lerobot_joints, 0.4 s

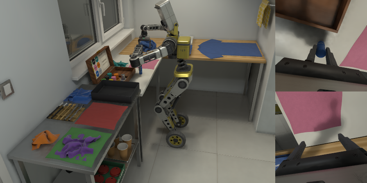R joints 95 72 -88 114 95 -96 -48, 386 -320 142, 0 0 -100, 100 0 0, 110. L joints 74 36 -82 123 79 -96 86, 334 95 58, 0 0 -100, 0 -100 0, 30. Torso joints 354. Base. Camera -242 2148 959, 25 -84 -48, -96 -26 -5
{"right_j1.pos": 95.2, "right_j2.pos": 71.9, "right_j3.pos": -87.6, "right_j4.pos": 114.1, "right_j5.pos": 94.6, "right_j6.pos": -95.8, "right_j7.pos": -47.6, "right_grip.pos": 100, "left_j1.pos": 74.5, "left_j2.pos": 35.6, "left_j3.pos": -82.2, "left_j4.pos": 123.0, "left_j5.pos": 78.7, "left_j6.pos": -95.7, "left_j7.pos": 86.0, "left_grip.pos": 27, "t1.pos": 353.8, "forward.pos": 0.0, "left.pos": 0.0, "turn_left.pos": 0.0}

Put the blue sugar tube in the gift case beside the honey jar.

{"right_j1.pos": 95.2, "right_j2.pos": 72.0, "right_j3.pos": -87.5, "right_j4.pos": 114.1, "right_j5.pos": 94.6, "right_j6.pos": -95.9, "right_j7.pos": -47.6, "right_grip.pos": 100, "left_j1.pos": 75.8, "left_j2.pos": 35.6, "left_j3.pos": -81.6, "left_j4.pos": 123.3, "left_j5.pos": 80.4, "left_j6.pos": -96.4, "left_j7.pos": 86.4, "left_grip.pos": 18, "t1.pos": 353.3, "forward.pos": -0.2, "left.pos": 0.0, "turn_left.pos": 0.0}
